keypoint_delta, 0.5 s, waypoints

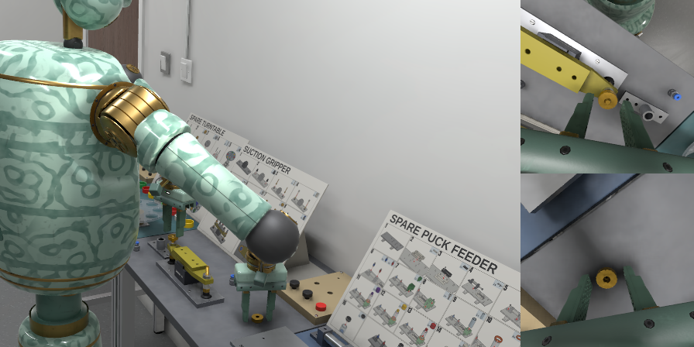R 45 724 1254, 0 100 0, -98 0 -20, 44. L -181 634 1504, 0 100 0, -76 0 65, 37. Base. Camera 741, 2 30 96, 100 -7 0

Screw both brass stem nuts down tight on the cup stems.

R500498500475500495525500505 L500500500500500499499499499 B500500500
